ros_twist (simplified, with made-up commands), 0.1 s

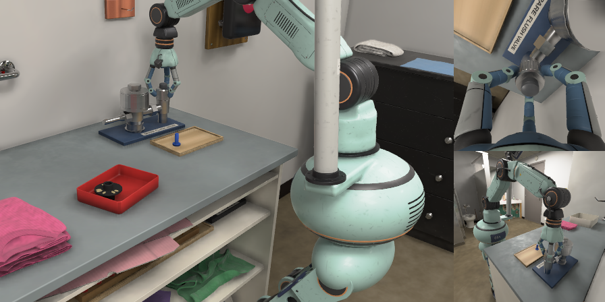R 613 -6 119, -1 1 -100, 100 4 -1, 39, tips 0 -28 146, 25 15 146, -22 13 145. Base. Camera -522 1157 607, 55 -74 -39, -79 -61 7

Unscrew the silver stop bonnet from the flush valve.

twist: {linear: {x: 0.002, y: 0.006, z: 0.001}, angular: {x: 0.05, y: -0.02, z: 1.92}}
gripper: {position: 0.025}
thumb: {thumb_x: 0.000, thumb_y: 0.000, thumb_z: 0.000}
index: {index_x: 0.000, index_y: 0.000, index_z: 0.000}
middle: {middle_x: 0.000, middle_y: 0.000, middle_z: 0.000}
cmd_vel: {linear: {x: 0.000, y: 0.000}, angular: {z: 0.00}}
